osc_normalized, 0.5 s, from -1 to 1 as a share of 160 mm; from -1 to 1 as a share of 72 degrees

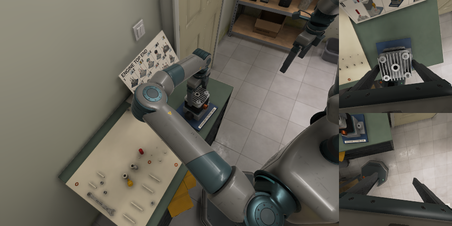R 354 -401 327, 0 0 -100, 0 -100 0, 128. L 582 -33 162, 0 0 -100, 21 -98 0, 118. Base. Camera 168 412 988, 44 -27 -86, -62 -78 -6

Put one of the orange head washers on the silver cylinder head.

[0.000, 0.000, 0.000, 0.000, 0.000, 0.000, -1.00, 0.001, 0.003, 0.136, 0.000, 0.000, 0.000, -0.84, 0.000, 0.000, 0.000]
